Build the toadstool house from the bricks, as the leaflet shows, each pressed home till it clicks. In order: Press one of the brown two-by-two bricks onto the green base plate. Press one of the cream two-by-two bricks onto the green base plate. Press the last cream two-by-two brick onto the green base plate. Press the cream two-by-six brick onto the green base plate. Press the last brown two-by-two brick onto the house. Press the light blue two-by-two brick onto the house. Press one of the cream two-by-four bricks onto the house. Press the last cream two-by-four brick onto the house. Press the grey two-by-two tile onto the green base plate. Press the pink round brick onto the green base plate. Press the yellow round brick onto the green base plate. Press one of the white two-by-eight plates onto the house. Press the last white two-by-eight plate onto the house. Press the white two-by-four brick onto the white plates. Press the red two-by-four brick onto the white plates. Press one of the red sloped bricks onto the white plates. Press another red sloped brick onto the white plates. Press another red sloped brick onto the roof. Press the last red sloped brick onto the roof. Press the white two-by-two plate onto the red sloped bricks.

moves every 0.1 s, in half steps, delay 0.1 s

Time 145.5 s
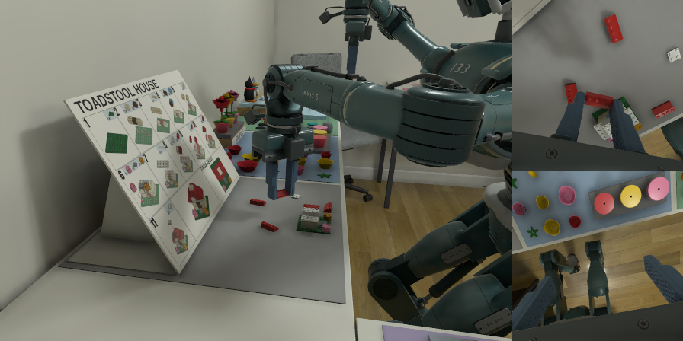C520 R568534530500600500518500598110e612501588 L515582424500600500586500551031e556531361

L523504479500534500500
L521502480500536500500
L523502479500536500500
L524504481498534499500
L524504481498534499500
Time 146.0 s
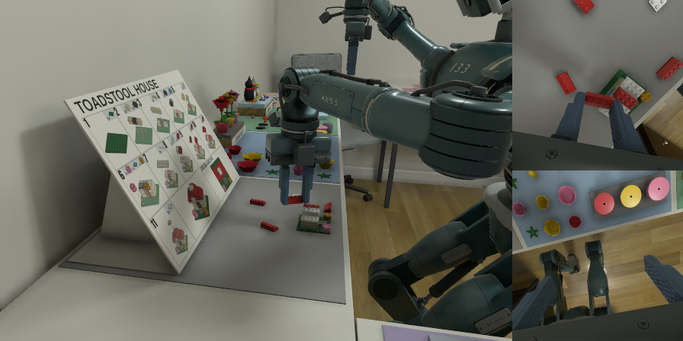C520 R568534530500600500518500598110e612501588 L522583418499600500598501520031e561532355

L521504480500536500500
L521504480500536500500
L519506484500534500500e519496484
L513506488500532500500
L507504494500520500500
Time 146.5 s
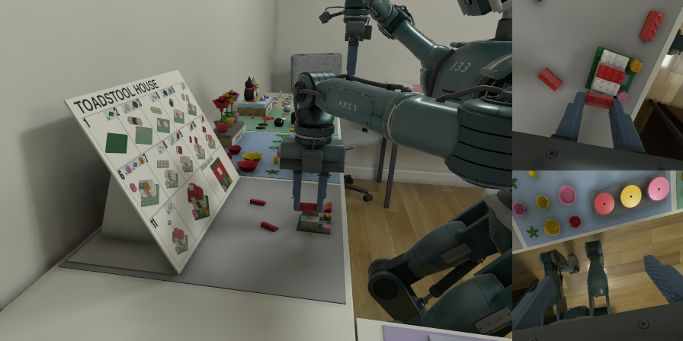C520 R568534530500600500518500598110e612500588 L527584414499600500599501487031e567532350

hold
L500500500
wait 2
L502508501503500497500
L502516501505502496500
L502516501
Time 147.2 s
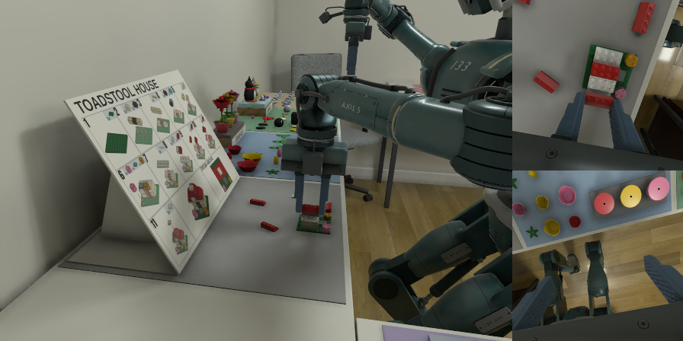C520 R568534530500600500518500598110e612500588 L528585413500600501598500481031e568533349

L501510504
L501506504
L501506502
L496504501
L494502502
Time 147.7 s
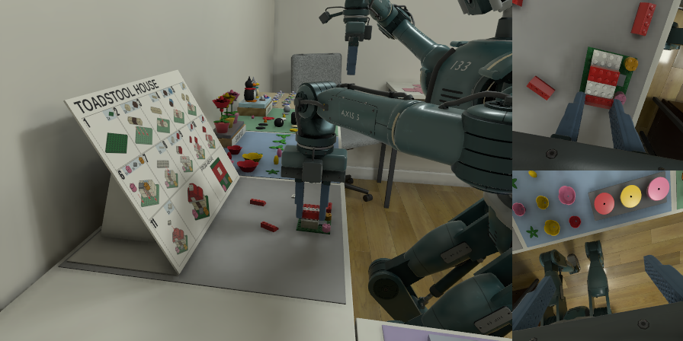C520 R568534530500600500518500598110e612500588 L528588414501600502598500480031e568534349

L501502502
L506502500
L506508498
L501516498
L499522498501500498500
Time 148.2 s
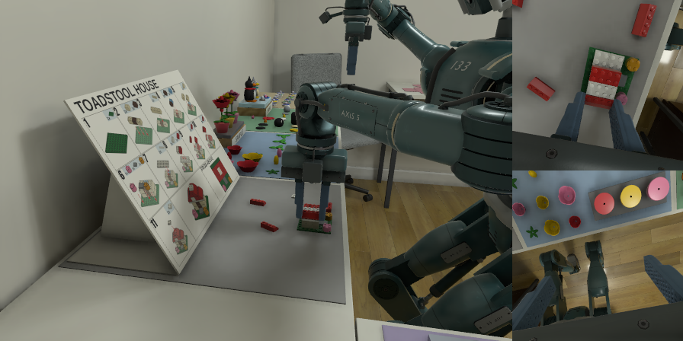C520 R568534530500600500518500598110e612500588 L528588414500600502598500480031e568534349

L499526498503500497500
L499526498498500499500
L499524498490500501500
hold
hold
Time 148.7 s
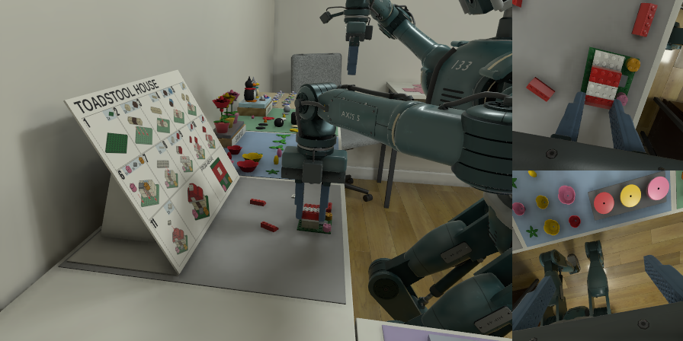C520 R568534531499600500518500598110e612500588 L528589414500600500598500480031e567534350

hold
L499512498
L499502498498500499510
L501500498498500499506
L500500500
hold
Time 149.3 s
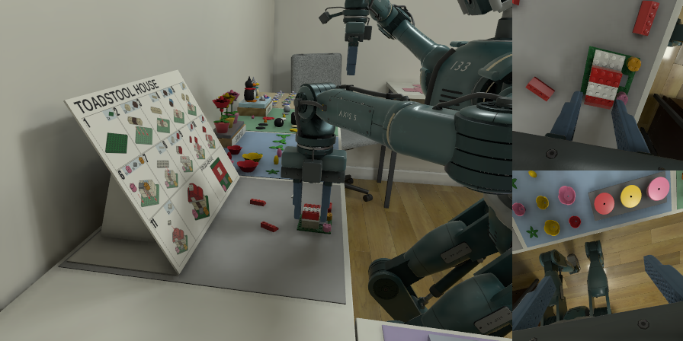C520 R568534530500600500518500598110e612500588 L528589414500600499598499480037e567534350

L500496500
L500482500
L496470501500502500504
L480474503500512500500
L460484507502526499500
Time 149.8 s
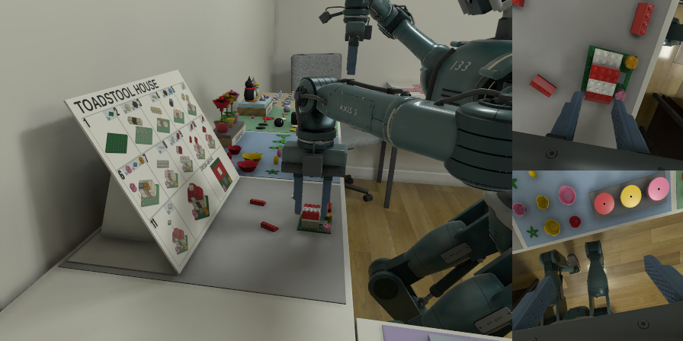C520 R568534530500600500518500598110e612500588 L528585414500600499598499479040e567533350

L447496511502532499500
L443506510502532499500e471494529
L443516510500532500500
L451522510500532500500
L471532506502532499500
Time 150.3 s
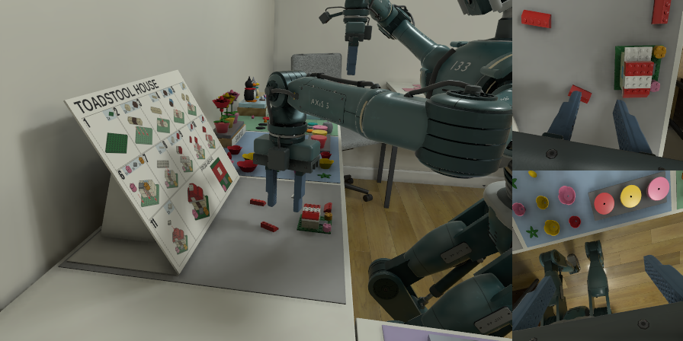C520 R568534530500600500518500598110e612500588 L515585416501600499589499453041e560532357

L488534501502530499500
L496522499501518502500
L498506501501506502500
hold
hold
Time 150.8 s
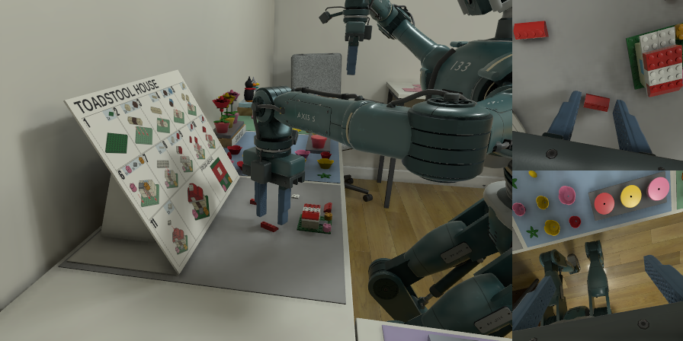C520 R568534530500600500518500598110e612500588 L510591417501600500577500436041e558534359

L499506498
L497512497
L499518496
L500520500
L500514500
